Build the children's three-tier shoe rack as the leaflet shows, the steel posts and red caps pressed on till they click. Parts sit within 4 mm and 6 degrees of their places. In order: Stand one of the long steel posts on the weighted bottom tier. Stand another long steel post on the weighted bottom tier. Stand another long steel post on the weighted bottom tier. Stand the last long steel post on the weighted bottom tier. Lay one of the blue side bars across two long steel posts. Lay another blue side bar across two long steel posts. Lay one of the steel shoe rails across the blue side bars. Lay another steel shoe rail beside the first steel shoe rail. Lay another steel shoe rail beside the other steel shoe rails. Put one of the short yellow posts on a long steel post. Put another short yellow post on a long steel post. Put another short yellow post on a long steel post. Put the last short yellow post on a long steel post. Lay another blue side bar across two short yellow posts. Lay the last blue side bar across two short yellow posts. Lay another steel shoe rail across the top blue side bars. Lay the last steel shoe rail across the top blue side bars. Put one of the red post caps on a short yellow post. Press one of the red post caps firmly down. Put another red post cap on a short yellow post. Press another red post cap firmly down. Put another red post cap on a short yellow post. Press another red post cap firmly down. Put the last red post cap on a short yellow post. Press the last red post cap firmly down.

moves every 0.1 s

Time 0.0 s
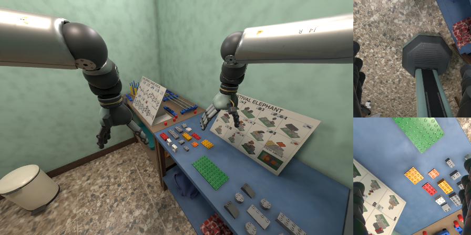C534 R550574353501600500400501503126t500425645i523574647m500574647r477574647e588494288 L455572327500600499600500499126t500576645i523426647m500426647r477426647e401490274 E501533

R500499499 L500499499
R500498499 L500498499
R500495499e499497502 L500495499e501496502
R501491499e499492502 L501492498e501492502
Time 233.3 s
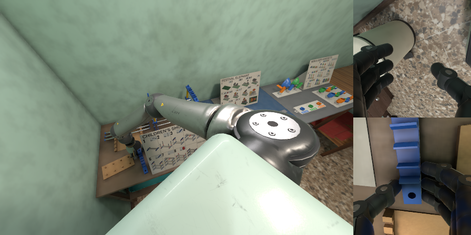C552 R436701335509599504411510455024t500478645i523520647m500519647r477520646e485580331 L482770133502591458526540588050t500534645i523467647m500467647r477467647e457633178 E459552

Rt500517493i500492497m500491497r500491497
Rt500528486i500486494m500485494r500486494
R501495500m500484494r500485494
R501486500t500526487i500485495m500483494r500485494e500488507
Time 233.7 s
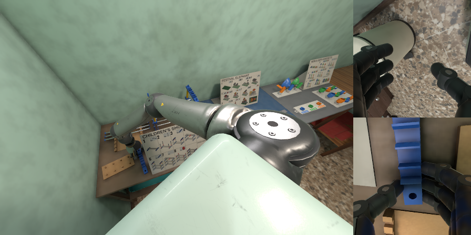C552 R436700335509599504411510455021t500481644i523519646m500518646r477518646e485579331 L482770133502591458526540588050t500534645i523467647m500467647r477467647e457633178 E459552

R501475500t500527487i500484495r500484495e502480512
R501466500i500484494m500482493r500484494e505475515
R501456500e505470516
R501447500500501500500e507464517
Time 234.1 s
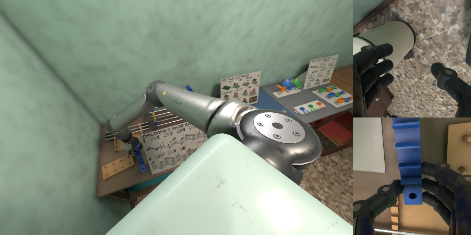C552 R436686335509599505411510455020t500481644i523518646m500518646r477518646e487568338 L482770133502591458526540588050t500534645i523467647m500467647r477467647e457633178 E459552

R501442500
R502441500
R501440500499501499500t500526488m500483494
R501440500499502499500e508463507
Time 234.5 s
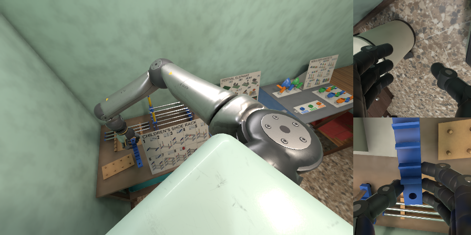C552 R436661335509600504410510456020t500481644i523518646m500518646r477518646e492552345 L482770133502591458526540588050t500534645i523467647m500467647r477467647e457633178 E459552

R501441500e506456503
R501441499500501499500e505454499 Le498500500
R501440499500502499500e505451495
R501440499e506451492
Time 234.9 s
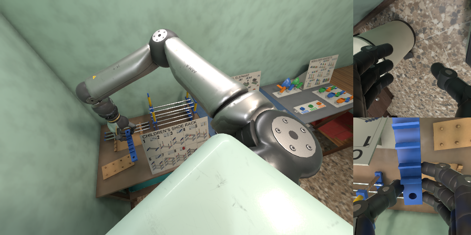C552 R436635335509600504409510459020t500481644i523518646m500518646r477518646e495531345 L482770133502591458526540588050t500534645i523467647m500467647r477467647e457633178 E459552

R502440500500501500500e508450489
R504441502500502500500e510454488
R509444508499503499500e515456488
R517447515499503499500e522462492
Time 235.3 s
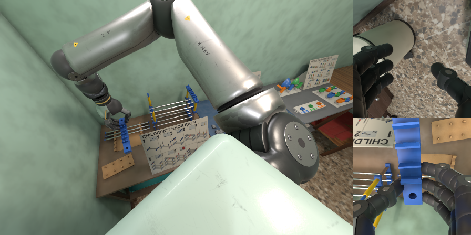C552 R438609336509600504408510462020t500481644i523518646m500518646r477518646e501510340 L482770133502591458526540588050t500534645i523467647m500467647r477467647e457633178 E459552

R525454523500504499500e529469498
R533463530500505500500e534472499
R539472535500506500500e537479502
R542480537500507499500e537488507
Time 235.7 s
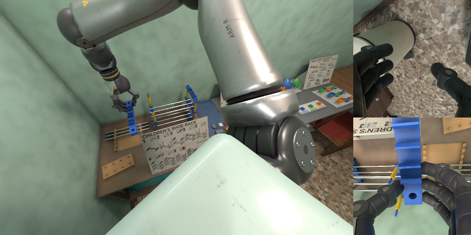C552 R451592349509600503406510469020t500481644i523518646m500518646r477518646e516498340 L482770133502591458526540588050t500534645i523467647m500467647r477467647e456633178 E459552

R543486538500507499500e536495509
R543489539500507500500e535498508
R544491539500507500500e533500507
R544491540500507499500t500525489i500485495e530500505
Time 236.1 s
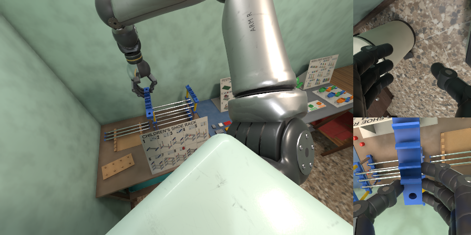C552 R470587366509600501403510479020t500481644i523518646m500518646r477518646e532497344 L482770133502591458526540588050t500534645i523467647m500467647r477467647e456633178 E459552

R543492539500507499500e526501504
R543493539501507499500e524502503
R543496539501506500500e522503503
R543502538500506500500
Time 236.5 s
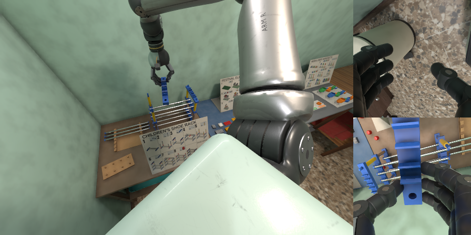C552 R489585383510600500401510489020t500480644i523518646m500518646r477518646e544498345 L482770133502591458526540588050t500534645i523467647m500467647r477467647e456633178 E459552

R540513535500505499500t500524489m500484494r500485495
R535528531501504499500i500486495r500486495
R526539524501503500500e513527515
R515546513501502500500e508529515
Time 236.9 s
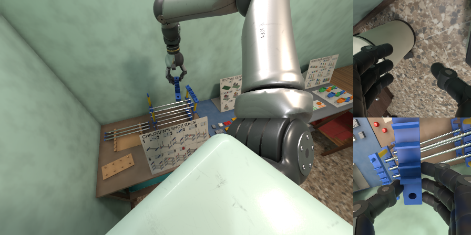C552 R504596397510599499401510495020t500480644i523518646m500518646r477518646e551506350 L482770133502591458526540588050t500534645i523467647m500467647r477467647e456633177 E459552

R507546504e503526513
R501540499501501500500e502526512
R499531498e501523510
R500522498500501500500
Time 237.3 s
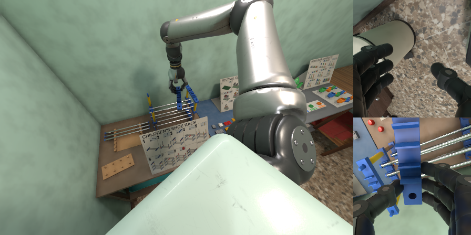C552 R506615399511599500401511497020t500480644i523518646m500518646r477518646e552517355 L482770133502591458526540588050t500534645i523467647m500467647r477467647e456633177 E459552

R500512498
R500504498
hold
hold
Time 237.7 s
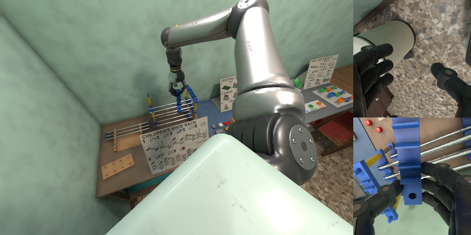C552 R506618399511599499401511497020t500480644i523518646m500518646r477518646e552519356 L482770133502591458526540588050t500534645i523467647m500467647r477467647e456633177 E459552

hold
hold
R499498498
R499498497
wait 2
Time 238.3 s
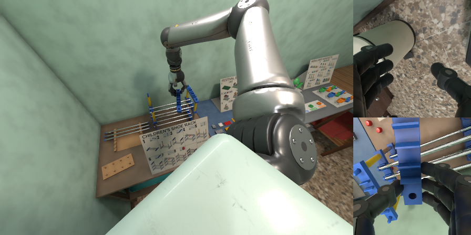C552 R506618398511599499401511497020t500480644i523518646m500518646r477518646e552519356 L482770133502591458526540588050t500534645i523467647m500467647r477467647e456633177 E459552

hold
R500499499 B501501504
B502503517
Rt500523490i500486494 B504507534
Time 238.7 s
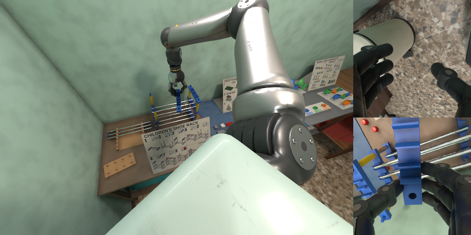C552 R505618398510599499401510497020t500480644i523518646m500518646r477518646e553519355 L481770133502591458525540588050t500534645i523467647m500467647r477467647e455633178 E459552

B506510549
B507513559
B507513562
B506512557
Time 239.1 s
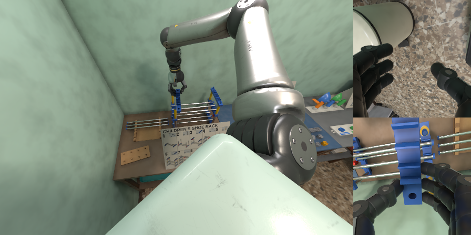C552 R506618398511599499401511497020t500480644i523518646m500518646r477518646e556519355 L482770133502591458526540588050t500534645i523467647m500467647r477467647e457633179 E459552

B505510549
B504507534
B502503517
hold
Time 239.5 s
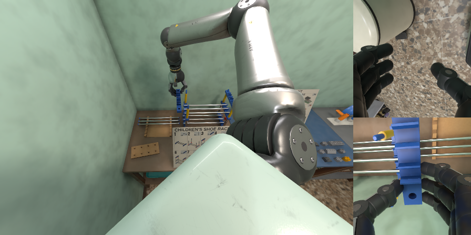C552 R506618398511599500401511497020t500480644i523518646m500518646r477518646e553519356 L482770133502591458526540588050t500534645i523467647m500467647r477467647e457633178 E459552

hold
hold
hold
hold
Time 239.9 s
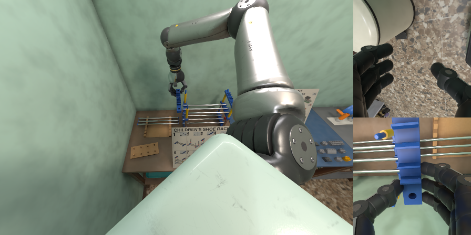C552 R506618398511599499401511497020t500480644i523518646m500518646r477518646e552519356 L482770133502591458526540588050t500534645i523467647m500467647r477467647e456633177 E459552

hold
hold
hold
R506500506e501506502
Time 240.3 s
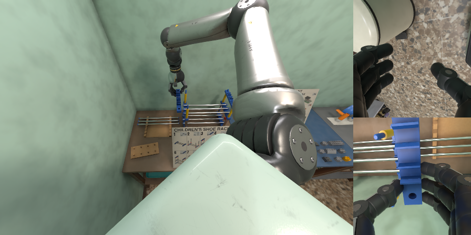C552 R506618399511599499401511497020t500480644i523518646m500518646r477518646e552519356 L482770133502591458526540588050t500534645i523467647m500467647r477467647e456633178 E459552

R512503515e503511503
R519506525
R524508533
R525509533501501500500e497516505
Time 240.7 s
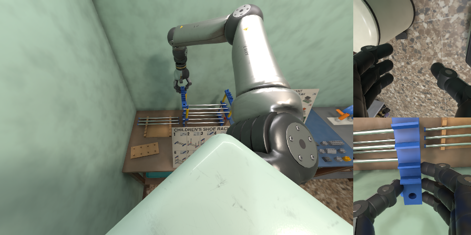C552 R515621411511599499401511498020t500480644i523518646m500518646r477518646e552524357 L482770133502591458526540588050t500534645i523467647m500467647r477467647e456633177 E459552

R521509528e498517504
R516508519
R509506510
R503503503
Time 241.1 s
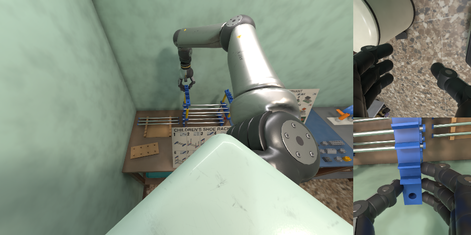C552 R521625419511599499401511498020t500480644i523518646m500518646r477518646e550530359 L482770133502591458526540588050t500534645i523467647m500467647r477467647e456633177 E459552

hold
hold
hold
R500501499500500503500
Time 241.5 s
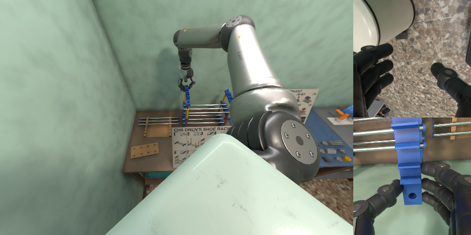C552 R521625419510599500401510498020t500480644i523518646m500518646r477518646e550530359 L482770133502591458526540588050t500534645i523467647m500467647r477467647e456633177 E459552

R500503500499500505500
R500505499499499505500
R500505499499499504500e507510501
R500506498
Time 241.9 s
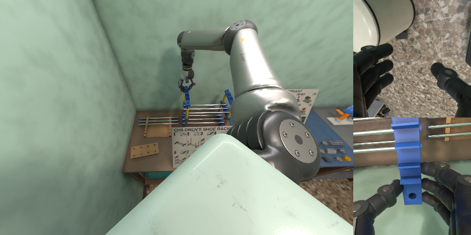C552 R521628419504600498400503497020t500480644i523518646m500518646r477518646e553533359 L482770133502591458526540588050t500534645i523467647m500467647r477467647e456633177 E459552

R500506498
R499507498
R500508498
R500510498
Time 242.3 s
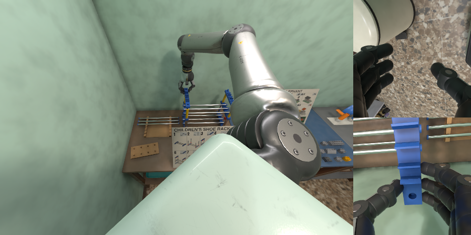C552 R521632419504600498400504497020t500480644i523518646m500518646r477518646e553535360 L482770133502591458526540588050t500534645i523467647m500467647r477467647e456633177 E459552

R501512498m500483493r500485494e499513502
R500511499
R501510499
R499505498
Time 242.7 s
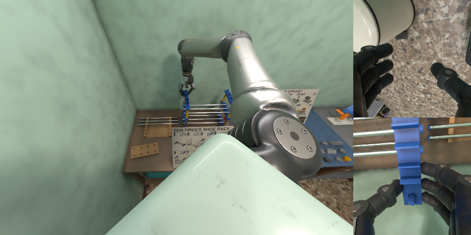C552 R521638419504600498400504497020t500480644i523518646m500518646r477518646e553539360 L482770133502591458526540588050t500534645i523467647m500467647r477467647e456633177 E459552

hold
hold
hold
Rt500518493i500489496m500487495r500489496
Rt500506498i500496499m500496499r500496499
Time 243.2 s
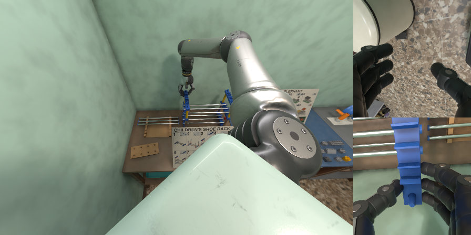C552 R521638419504600498400504497020t500480644i523518646m500518646r477518646e553540360 L482770133502591458526540588050t500534645i523467647m500467647r477467647e456633177 E459552

Rt500499500i500501500m500501500r500501500
hold
Ri500501500m500501500r500501500
Rt500500499i500501500m500501500r500501500
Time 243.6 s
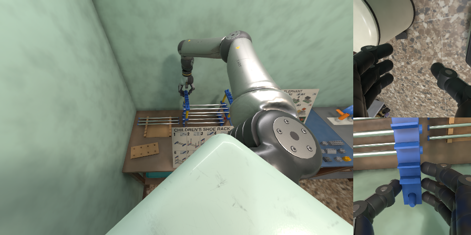C552 R521638419504600498400504497025t500478644i523520646m500520646r477520646e553540360 L482770133502591458526540588050t500534645i523467647m500467647r477467647e456633177 E459552

Rt500498500i500503500m500503500r500503500
Rt500496500i500504500m500504500r500504500
hold
Ri500503500m500503500r500503500
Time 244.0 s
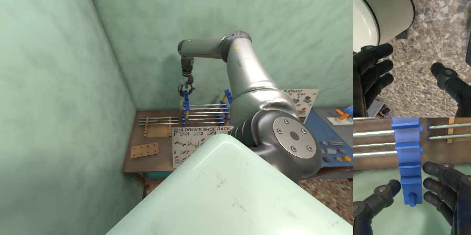C552 R521638419504600498400504497031t500475644i523523646m500523647r477523646e553540360 L482770133502591458526540588050t500534645i523467647m500467647r477467647e456633177 E459552

hold
hold
R500497498i500501500m500501500r500501500
R500490498
R500482499t500499500
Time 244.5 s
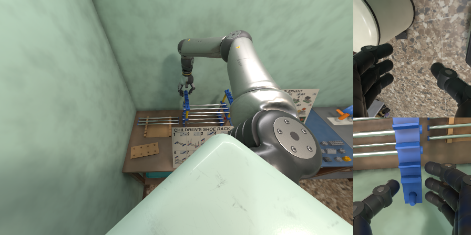C552 R521636419504600498400503497034t500474644i523525646m500525647r477525646e553539360 L482770133502591458526540588050t500534645i523467647m500467647r477467647e456633177 E459552

R499474498500499500500
R495470495500496500500
R481476489501489498500
R467488482501482497500
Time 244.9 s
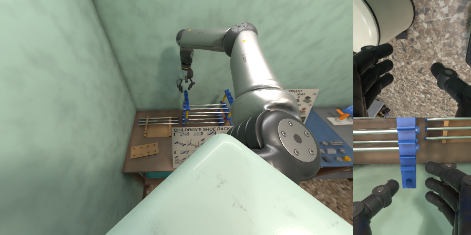C552 R517626417504600499401504489035t500473644i523525646m500525647r477525646e553533359 L481770133502591458526540588050t500534645i523467647m500467647r477467647e456633177 E459552

R458507477501475496500
R456524475502470495500e472502502
R459533477503468495500e471504501
R461534477503467496500e474510501
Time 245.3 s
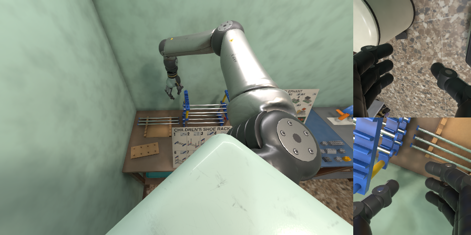C552 R499634408511599505415512449035t500473644i523525646m500525647r477525646e542533360 L482770133502591458526540588050t500534645i523467647m500467647r477467647e456633177 E459552

R463534478504467497500e478518502
R464534479505467498500e480521501 Le502499501
R464536479505467498500e478522500
R464539479505468498500e479526499
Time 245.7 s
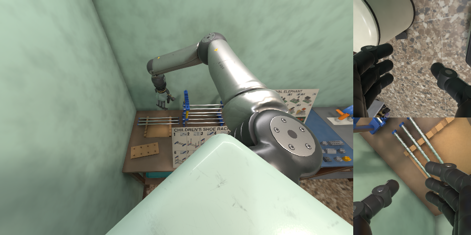C552 R482650400510598516451519415035t500473644i523525646m500525647r477525646e532542360 L482770133502591458526540588050t500534645i523467647m500467647r477467647e457633178 E459552

R467543481505471499500e480530497
R471548482504474500500e484535496
R477549486503479501500e483537495
R483549489503484501500
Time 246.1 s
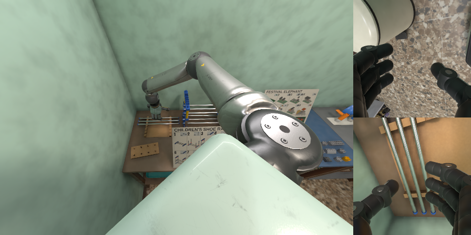C552 R469671393504597525489525404035t500473644i523525646m500525647r477525646e524557359 L482770133502591458526540588050t500534645i523467647m500467647r477467647e457633178 E459552

R490544493503489501500
R494537496502492501500e493530492
R498527498501495501500e497525494 Le501500500
R501518499
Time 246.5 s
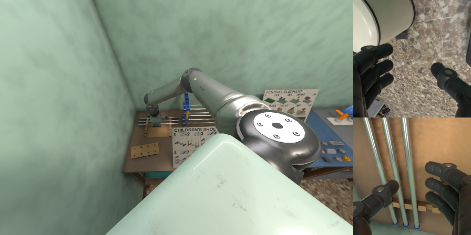C552 R466688391500596527502527404035t500473644i523525646m500525647r477525646e520569355 L482770133502591458526540588050t500534645i523467647m500467647r477467647e457633178 E459552

R501508500501499500500
hold
hold
hold
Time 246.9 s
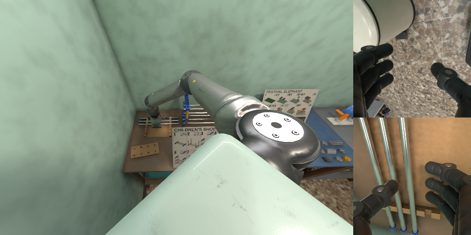C552 R466690391500596528503528404035t500473644i523525646m500525647r477525646e519571355 L482770133502591458526540588050t500534645i523467647m500467647r477467647e457633178 E459552

hold
hold
hold
R501499500
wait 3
R501501500t500502500i500497500m500497500r500497500
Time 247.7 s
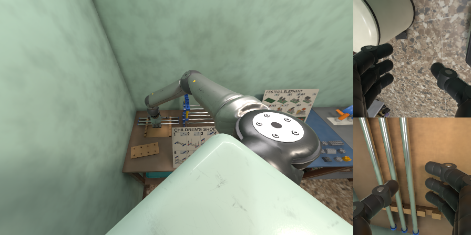C552 R466690391499596528503528404035t500473644i523525646m500525647r477525646e519570355 L482770133502591458526540588050t500534645i523467647m500467647r477467647e457633178 E459552

R501503502t500504500i500495500m500495500r500496500
R501505503m500495500r500496500
R501506504t500504500i500495500m500495500r500496500
R501508504t500504501m500497500r500497500
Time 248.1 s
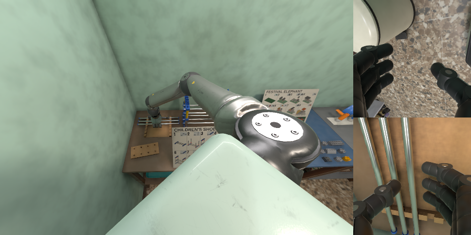C552 R466692393500596528503528404026t500477644i523520646m500520647r477521646e518572354 L482770133502591458526540588050t500534645i523467647m500467647r477467647e457633178 E459552

R501508503t500502500i500499500r500499500
R500508502t500511496i500494498m500494498r500494498
R500508502t500501500i500499500m500499500r500499500
R501508502t500506498i500497499m500497499r500497499
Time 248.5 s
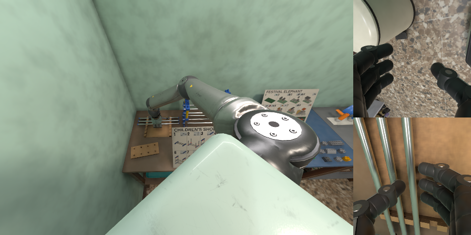C552 R466696395500596528503528404016t500483643i523516646m500516646r477517645e516576352 L482770133502591458526540588050t500534645i523467647m500467647r477467647e457633178 E459552

R501508502t500497502i500502501m500503501r500501501
R500508501r500501501
R501506501
R501503501
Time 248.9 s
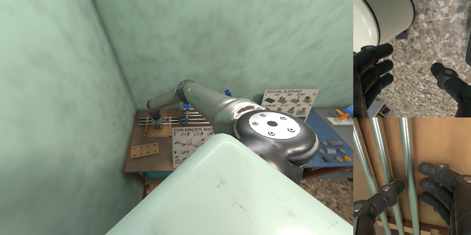C552 R466700396500596528503528404019t500481644i523517646m500518646r477518646e515579351 L482770133502591458526540588050t500534645i523467647m500467647r477467647e457633178 E459552

hold
Rt500498501i500502501
hold
Rt500500501i500500501m500499501r500499501
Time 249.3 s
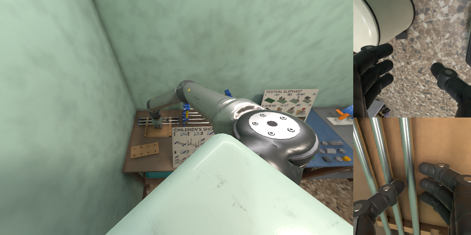C552 R466700396500596528503528404019t500481645i523517646m500518646r477518646e514579351 L482770133502591458526540588050t500534645i523467647m500467647r477467647e457633178 E459552

Rt500504500i500496500m500496500r500496500
Rt500505500r500495500
Rt500505500i500496500m500495500r500495500
Rt500505500i500496500m500496500r500496500
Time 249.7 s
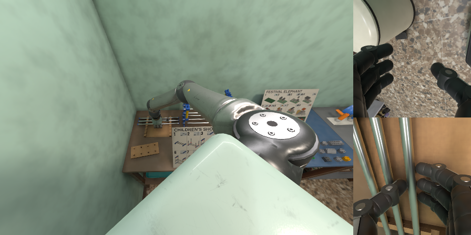C552 R466700396500596528503528404011t500485645i523513646m500514646r477513646e514579351 L482770133502591458526540588050t500534645i523467647m500467647r477467647e457633178 E459552

Rt500502500m500496500r500496500
Rt500506497i500499499m500499499r500498499
Rt500518491i500493497m500493497r500492496
R501498500t500527485i500488495m500488495r500487494
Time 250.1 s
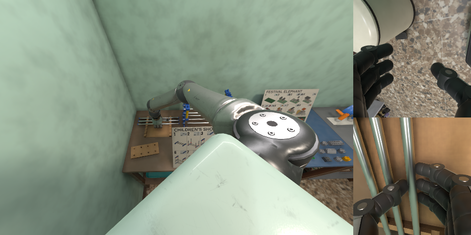C552 R466700396500596528503528404007t500488644i523512646m500512646r477512646e514579351 L482770133502591458526540588050t500534645i523467647m500467647r477467647e457633178 E459552

R500491499t500525486i500487495m500487495
R500481499t500525486i500486494m500486494r500486494
R500470499499499501500t500524486
R501462500
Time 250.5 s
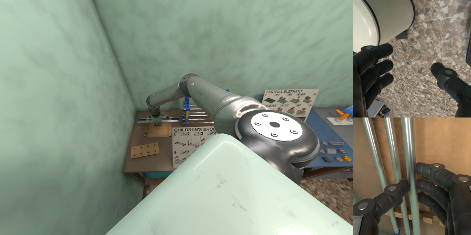C552 R466693396499596527503527404005t500489644i523512646m500512646r477512646e518573354 L482770133502591458526540588050t500534645i523467647m500467647r477467647e457633177 E459552

R500453500499500500500t500523487
R500446499498500499500e510465511
R500441499497500499500e512462509
R500439500e513463507
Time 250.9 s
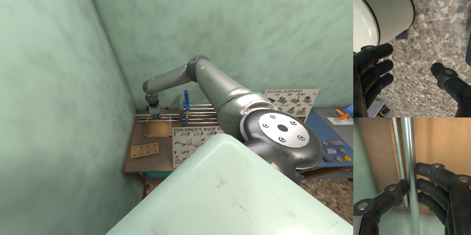C552 R466667396499597525503525403005t500489644i523512646m500512646r477512646e525558359 L482770133502591458526540588050t500534645i523467647m500467647r477467647e456633177 E459552

R500440500498500500500e512466505
R501439499497500500500e511467503
R502439499497500499500
R504440500496500499500
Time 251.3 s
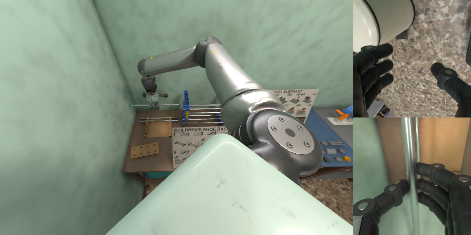C552 R467641396499598521503521402005t500489644i523512646m500512646r477512646e531543360 L482770133502591458526540588050t500534645i523467647m500467647r477467647e457633178 E459552

R514444501495501499500
R526448503495500500500e524468498
R540461504493500500500e532472497
R552473505491500499500e538484497
